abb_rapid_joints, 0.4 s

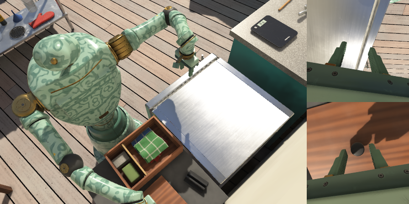R joints 82 3 -62 36 79 -91 53, 700 -114 45, 28 2 -96, 6 -100 0, 50. L joints 139 96 -110 125 153 -140 -4, 322 440 213, 0 0 -100, -100 -1 0, 50. Torso joints 306. Base. Camera 827 -47 1177, -43 23 -87, 62 77 -10
T_ROB_R: MoveAbsJ [81.5,3.0,-62.4,35.6,78.9,-90.8,52.6], vmax, fine, tool0;
T_ROB_R: g_MoveTo 49.9;
T_ROB_L: MoveAbsJ [139.4,96.1,-110.2,125.0,152.7,-140.2,-4.2], vmax, fine, tool0;
T_ROB_L: g_MoveTo 50.2;
Set_torso [305.7];
Set_base [0.0,0.0,0.0];

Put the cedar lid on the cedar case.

T_ROB_R: MoveAbsJ [81.6,1.0,-62.5,30.7,77.6,-87.5,49.2], vmax, fine, tool0;
Set_base [0.2,0.0,0.0];
